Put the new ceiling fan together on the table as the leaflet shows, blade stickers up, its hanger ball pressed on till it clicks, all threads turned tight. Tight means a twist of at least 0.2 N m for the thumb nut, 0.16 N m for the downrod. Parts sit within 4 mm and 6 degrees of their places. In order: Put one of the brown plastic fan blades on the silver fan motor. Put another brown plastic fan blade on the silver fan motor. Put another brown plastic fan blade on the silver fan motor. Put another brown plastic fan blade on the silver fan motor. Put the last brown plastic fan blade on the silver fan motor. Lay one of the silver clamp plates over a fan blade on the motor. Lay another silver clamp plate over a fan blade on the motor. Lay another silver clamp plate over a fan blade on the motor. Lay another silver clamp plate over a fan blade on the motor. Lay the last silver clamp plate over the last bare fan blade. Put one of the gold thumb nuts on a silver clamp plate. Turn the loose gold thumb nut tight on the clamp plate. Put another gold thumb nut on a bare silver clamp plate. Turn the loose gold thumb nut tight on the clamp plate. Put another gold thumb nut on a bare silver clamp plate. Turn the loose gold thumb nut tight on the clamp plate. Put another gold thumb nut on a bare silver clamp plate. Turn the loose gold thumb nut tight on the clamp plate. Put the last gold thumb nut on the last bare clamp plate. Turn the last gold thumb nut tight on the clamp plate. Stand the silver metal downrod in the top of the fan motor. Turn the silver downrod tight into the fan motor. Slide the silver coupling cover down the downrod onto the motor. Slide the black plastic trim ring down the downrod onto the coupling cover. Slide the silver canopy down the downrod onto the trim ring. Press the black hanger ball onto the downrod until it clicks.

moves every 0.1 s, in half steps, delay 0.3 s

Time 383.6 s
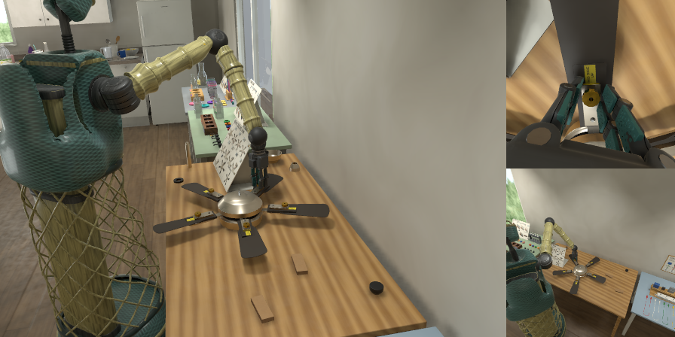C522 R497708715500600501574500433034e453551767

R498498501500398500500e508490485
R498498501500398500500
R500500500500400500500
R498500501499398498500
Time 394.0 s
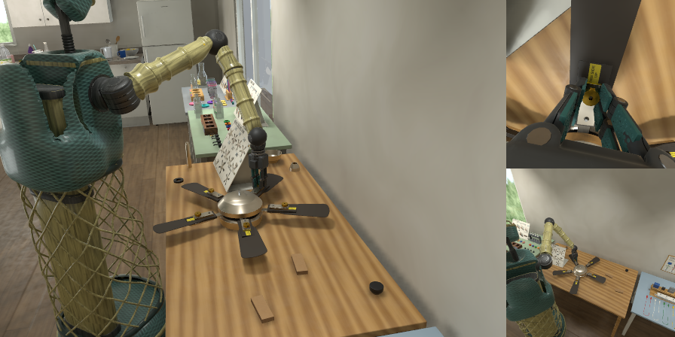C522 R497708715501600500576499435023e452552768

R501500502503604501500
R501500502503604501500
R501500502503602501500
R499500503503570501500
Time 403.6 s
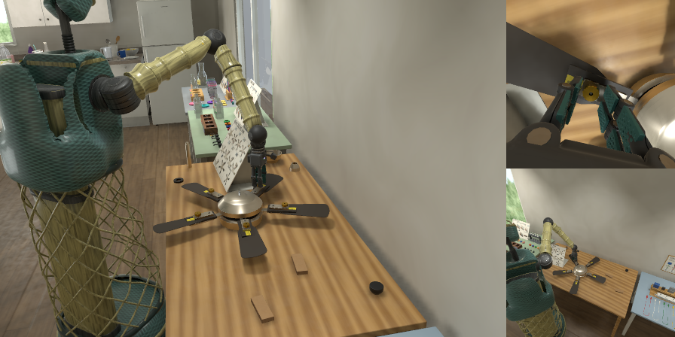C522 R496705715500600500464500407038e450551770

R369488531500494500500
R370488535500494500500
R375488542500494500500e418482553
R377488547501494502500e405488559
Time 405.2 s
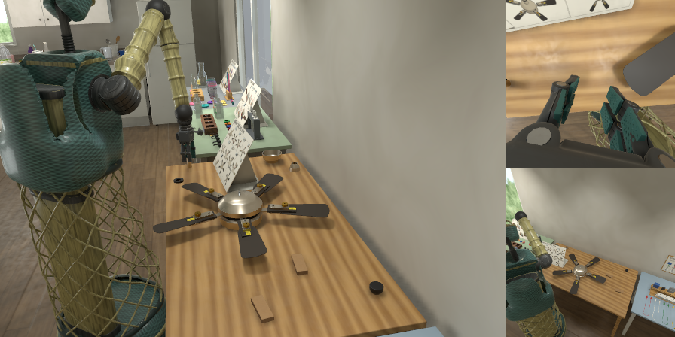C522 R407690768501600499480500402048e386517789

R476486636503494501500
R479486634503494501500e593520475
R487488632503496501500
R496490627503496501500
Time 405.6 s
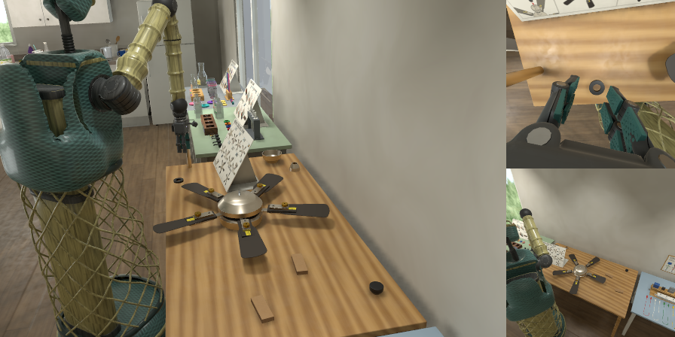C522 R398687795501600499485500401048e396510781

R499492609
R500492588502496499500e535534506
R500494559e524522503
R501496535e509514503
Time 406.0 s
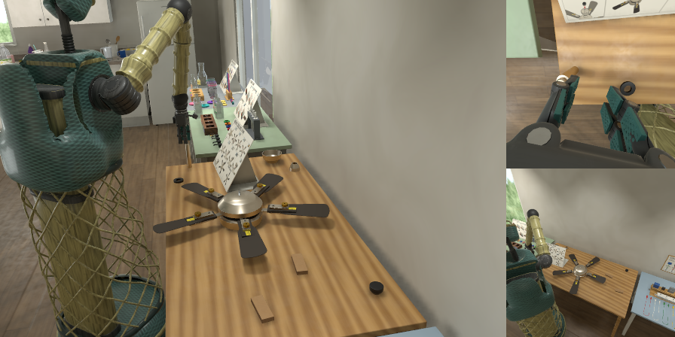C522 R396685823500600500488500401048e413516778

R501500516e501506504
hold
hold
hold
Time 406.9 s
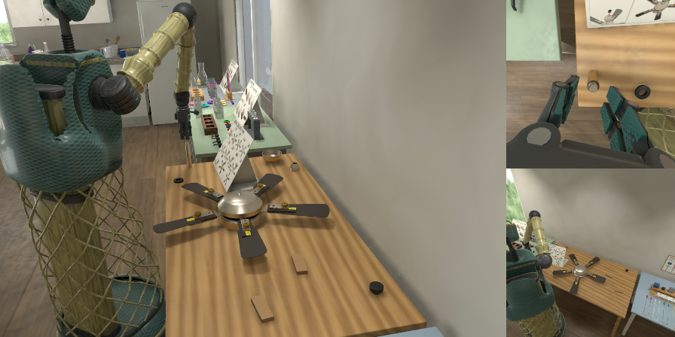C522 R396684835501600500490500401048e418522779

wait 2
R500512500
R501526497
R501548497499500503500
R501566497
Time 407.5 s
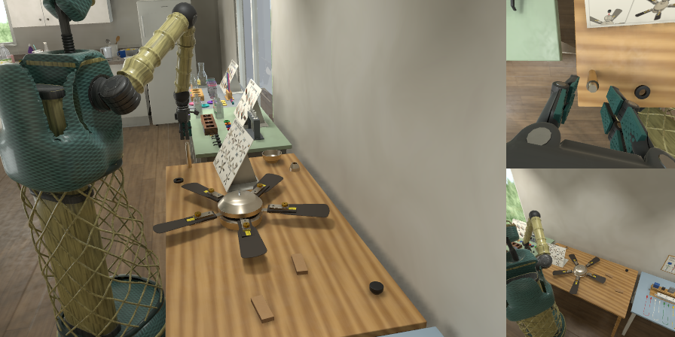C522 R396684834501600500490500401048e418522779

R503572497
R501562497
R499546496e493534523
R497528499502498499500
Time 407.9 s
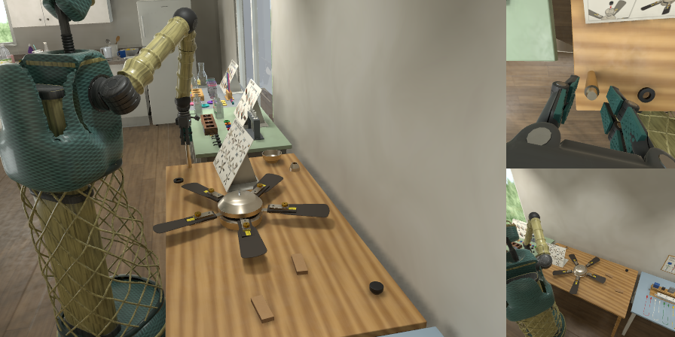C522 R396694834500600500490500401048e418529784

R500514500
R500504500500500500500
hold
R500500500500500500465
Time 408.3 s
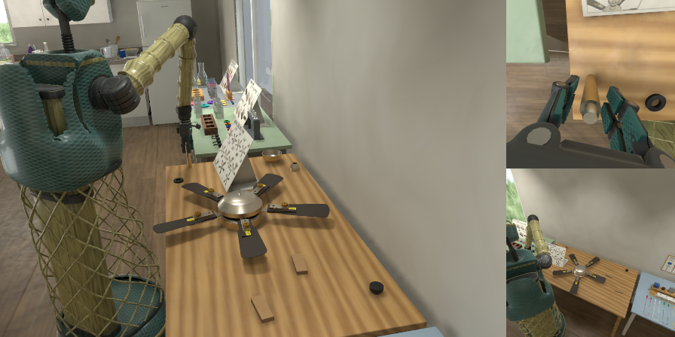C522 R397704833500600500490500400048e416537789

R500500500
hold
hold
hold
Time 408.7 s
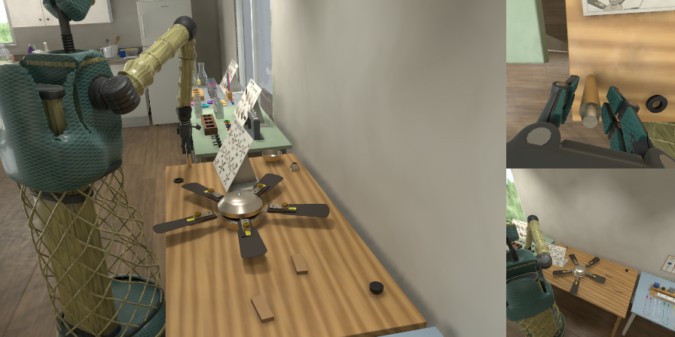C522 R397705834499600500490500400048e416537790

hold
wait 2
R500486500
R501470496
R510454478500494500500
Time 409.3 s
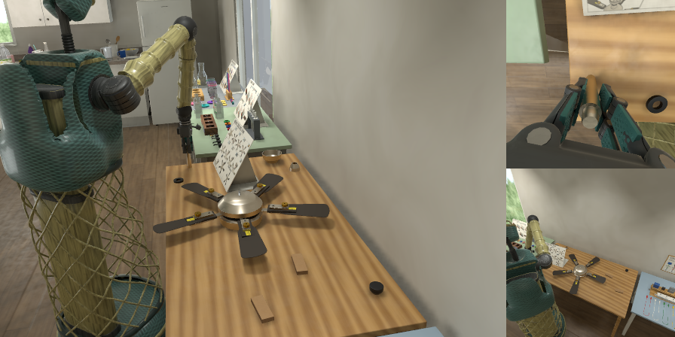C522 R397705834499600500491500400023e416537790

R520448456500488500500
R537454425500480500500e534448447
R548468401500472500500e541454443
R554476386500468500500e538456442
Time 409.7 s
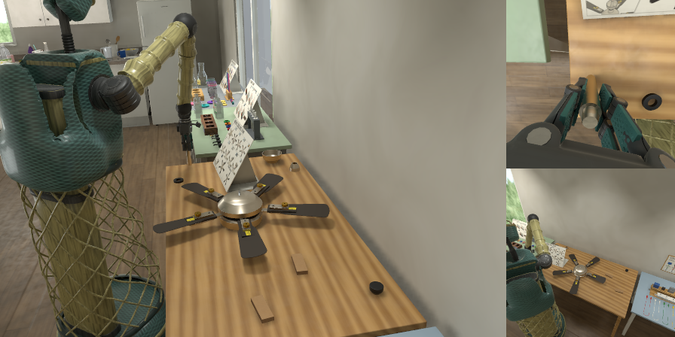C522 R397700832500600500492500400023e417532787

R554476386497468499500e533458444
R554474386497468499500e530458442
R552476387497470499500e524460444
R554476386497468499500e519460446
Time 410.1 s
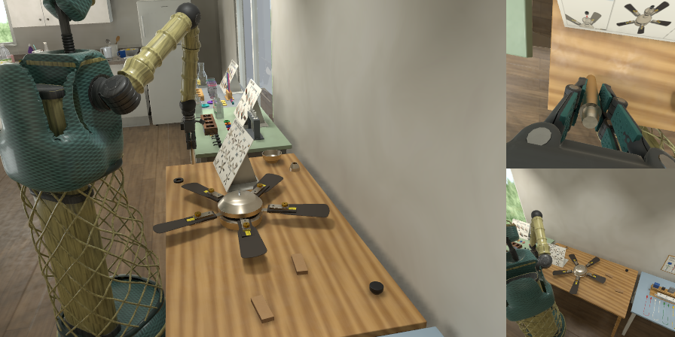C522 R407692812499600501511501401023e423521775

R556476386497468499500e515462449
R556476386497468499500e505462456
R552476387497470499500
R552476387499470498500
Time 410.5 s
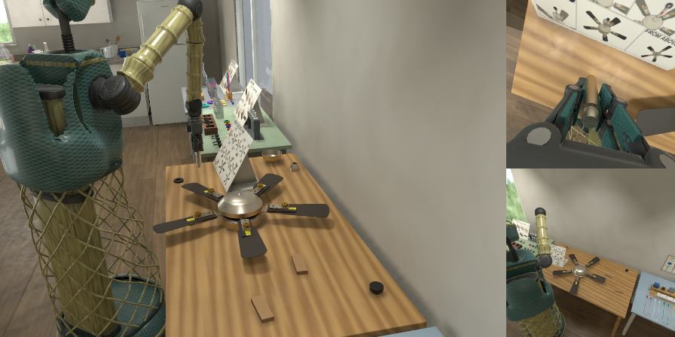C522 R419687788500600500534501406023e428512763

R554476386499468498500e424486545
R556474384497466499500e467494517
R557474381497468499500e499496496
R559478383499468498500
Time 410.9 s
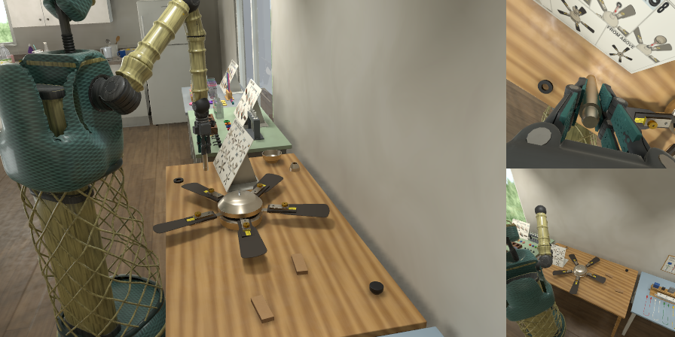C522 R431682763499600501555501416023e421504761

R557476388499468498500
R553476389497468499500
R552474387497470499500
R556476386497470499500
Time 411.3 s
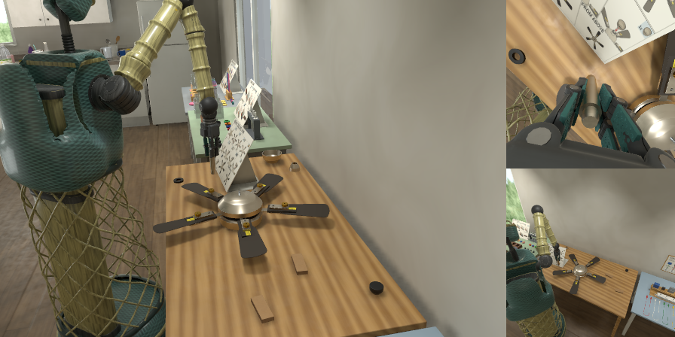C522 R443676738499600501574501432023e419503761

R558476383497468499500
R557476388497468499500
R555476388499468498500
R555480388499470498500
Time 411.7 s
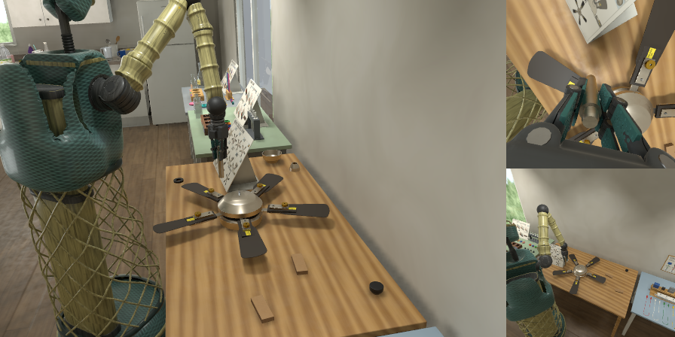C522 R454671714499600501587501451023e430501750

R554486391497472499500e546504433
R548494405497474499500e543506436
R536500428497478499500e536508447
R524500450497486499500e527508464
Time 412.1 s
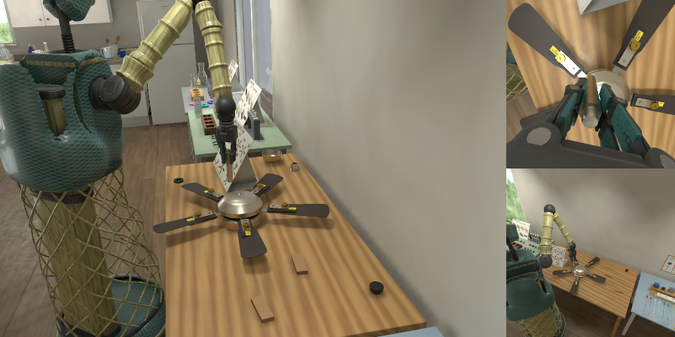C522 R466666690499600501596501473023e440501736

R516500470497492499500e515506481
R507500487e506502492
R501498497e501500497
hold
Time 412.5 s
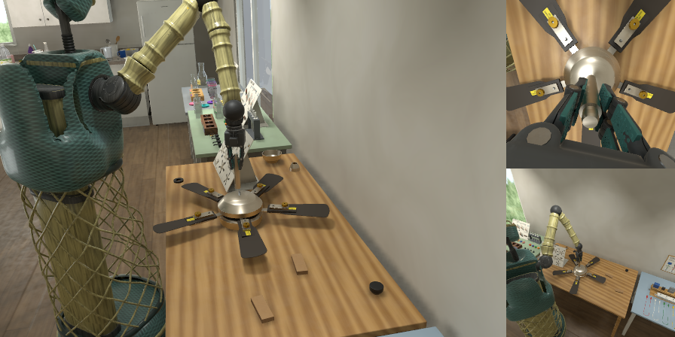C522 R474666673499600501599501489023e448503725

hold
hold
R500502500502500499500
R500506500
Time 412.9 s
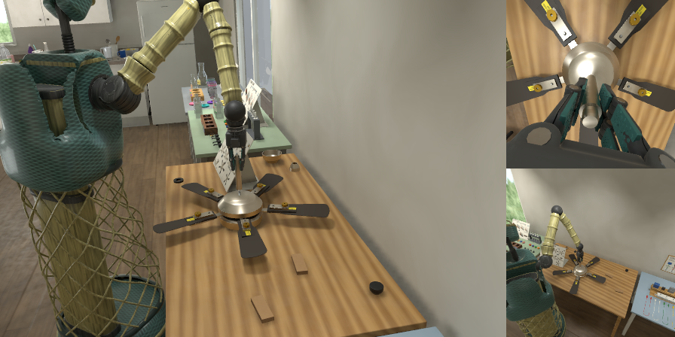C522 R475666671500600500600500490023e449503723

R499510498
R498508501
hold
hold
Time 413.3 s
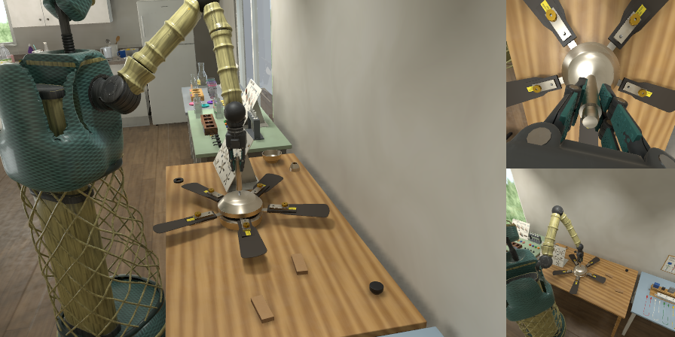C522 R475667671500600500600500490023e450503722

R498498501
hold
hold
hold
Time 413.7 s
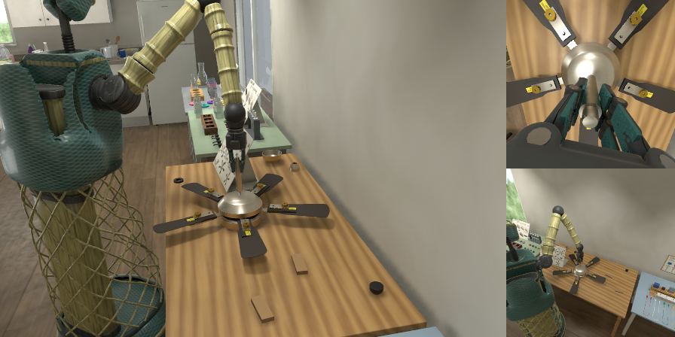C522 R475668671500600500600500490023e451503721

R500500500
R499504498
R497508499
R498510501
R500498500
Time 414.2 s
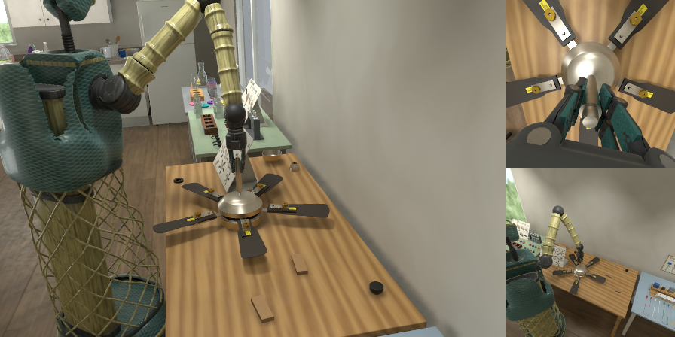C522 R475668671500600501600500490023e451504720

hold
hold
hold
R498498501
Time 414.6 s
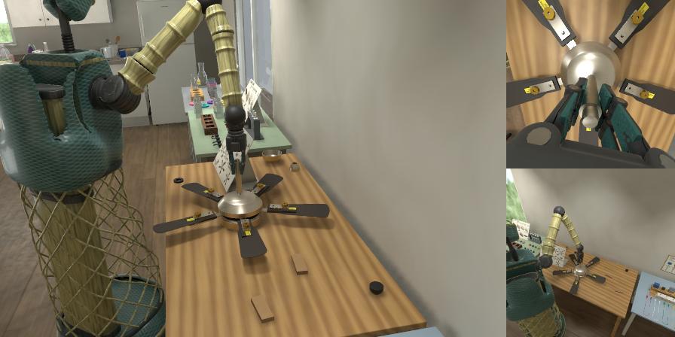C522 R475670671500600501600500490023e452504719

hold
hold
R498500501
R498504501
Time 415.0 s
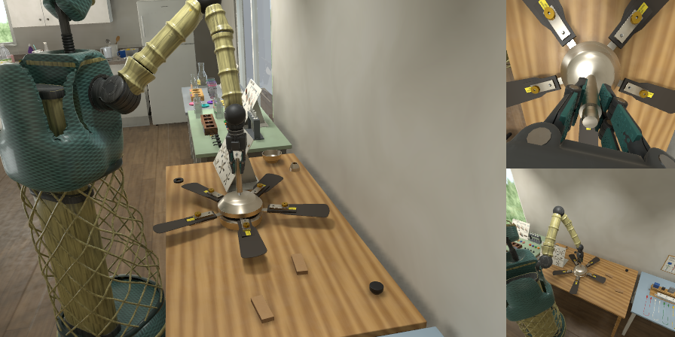C522 R475669671500600500600500490023e452504720

R498504501497500499500
hold
hold
hold
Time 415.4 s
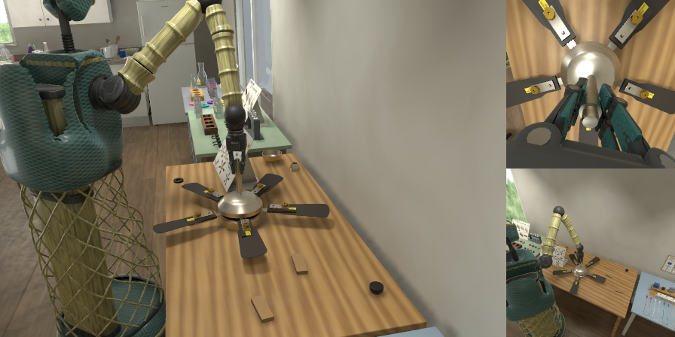C522 R475670671500600500600500490023e452504719

R499500498500500500500
R499504498
R500508500
R500508500
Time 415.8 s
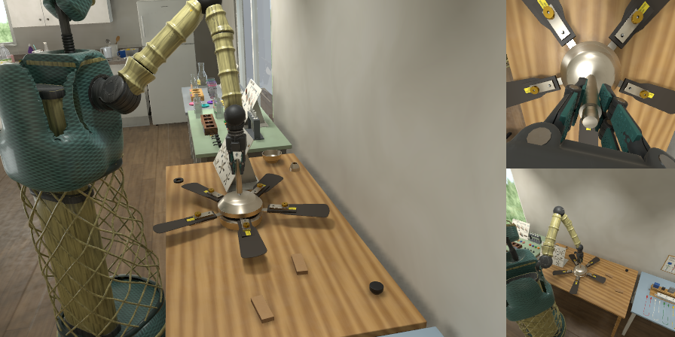C522 R475670671500600500600500490023e452505720

R498506501
R497506499
R499498498500500500500
R499498498500500500500
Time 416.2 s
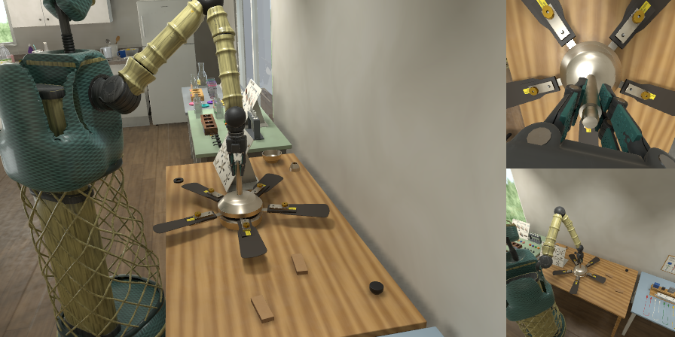C522 R475672671500600500600500490023e453506718

hold
hold
hold
hold
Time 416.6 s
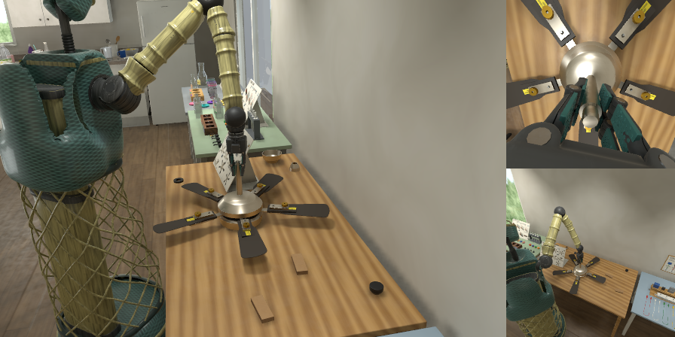C522 R475672672500600500600500490023e454506719

R499498496499546498500e501512529
R499498496497594499500e499526557
R499500496497612499500
R499500496497610499500e500532559
R499500496498608501500
R499500496498608501500e500528546
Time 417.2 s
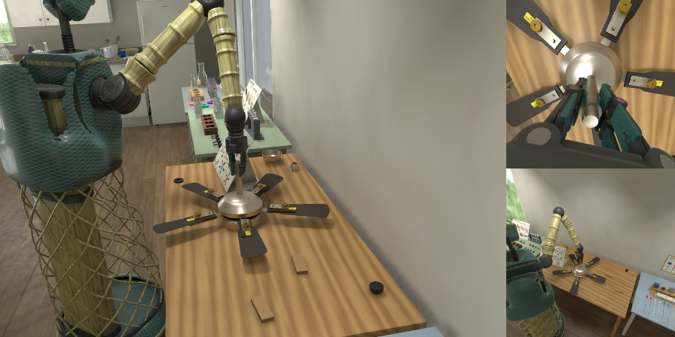C522 R475672672500600500591500458023e454508724

R499500496498608501500
R499500496498606501500e499526536
R499500496498606501500
R499500496498604501500e499522530
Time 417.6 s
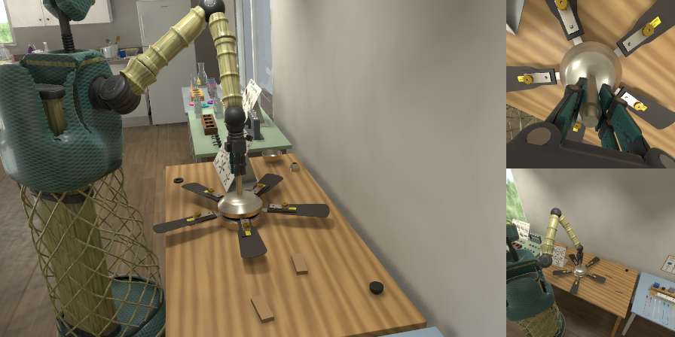C522 R475672672500600500532500405023e454514735

R499500496498606501500
R499500496498606501500e500520525
R499500496498602501500
R499500496500566500500
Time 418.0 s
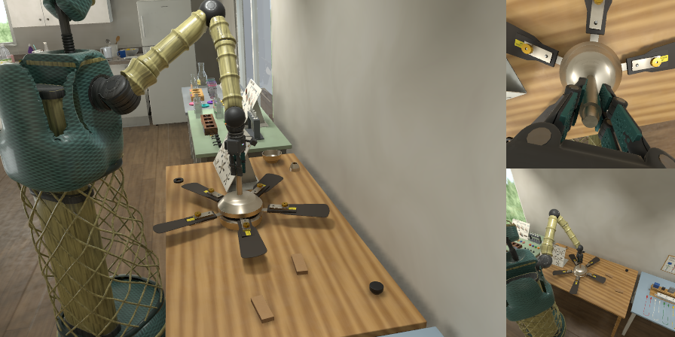C522 R475672672500600500456500410023e453519741

hold
R499500496498506501500
hold
hold
